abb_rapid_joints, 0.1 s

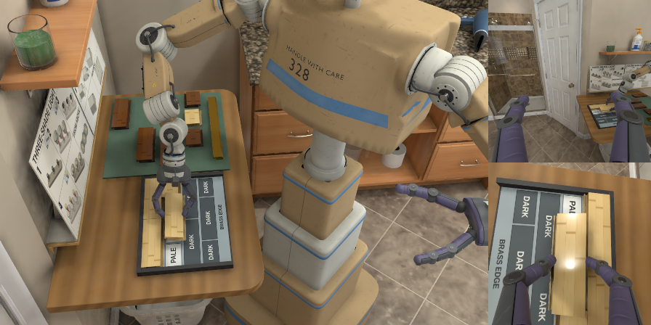R joints 58 43 -90 96 -41 -27 167, 423 -213 55, 34 25 -91, 74 -67 9, 43, tips 0 -30 146, 0 30 146. L joints -3 52 53 113 -75 32 155, 371 377 467, 65 -76 -7, -76 -65 2, 126, tips 0 75 146, 0 -74 147. Torso joints 652. Base. Camera 952 497 1119, -54 -46 -71, -66 75 1
T_ROB_R: MoveAbsJ [58.4,43.0,-90.3,96.1,-41.3,-27.4,167.2], vmax, fine, tool0;
T_ROB_R: g_MoveTo 43.4;
T_ROB_R: Set_thumb [0.0,-29.5,145.7];
T_ROB_R: Set_index [0.0,30.5,146.4];
T_ROB_L: MoveAbsJ [-3.4,51.5,53.4,113.4,-75.0,32.2,155.1], vmax, fine, tool0;
T_ROB_L: g_MoveTo 126.1;
T_ROB_L: Set_thumb [0.0,74.6,146.0];
T_ROB_L: Set_index [0.0,-74.1,146.5];
Set_torso [652.2];
Set_base [0.0,0.0,0.0];

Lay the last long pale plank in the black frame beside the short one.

T_ROB_R: MoveAbsJ [58.4,43.3,-90.3,96.5,-41.3,-27.4,167.2], vmax, fine, tool0;
T_ROB_R: g_MoveTo 28.5;
T_ROB_R: Set_thumb [0.0,-4.1,137.0];
T_ROB_R: Set_index [0.0,-5.5,132.5];
